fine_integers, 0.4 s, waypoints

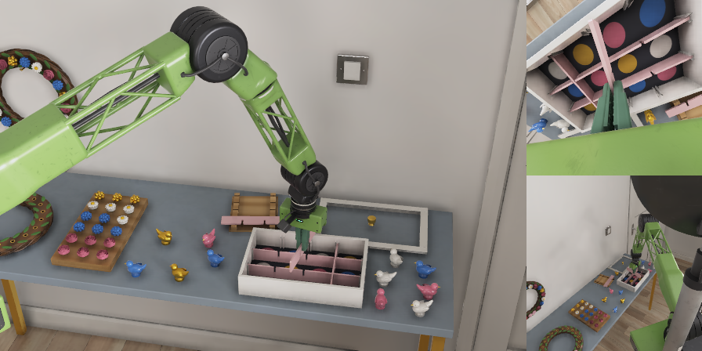R 933 -176 91, 0 1 -100, -37 93 1, 3. Base. Camera -164 -1198 1339, 57 60 -56, 72 -69 -2
93325,-17595,9138,5964,-30828,-111,306,0,0,0

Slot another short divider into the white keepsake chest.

93193,-18214,8038,6372,-30770,21,1,-9,-9,-1
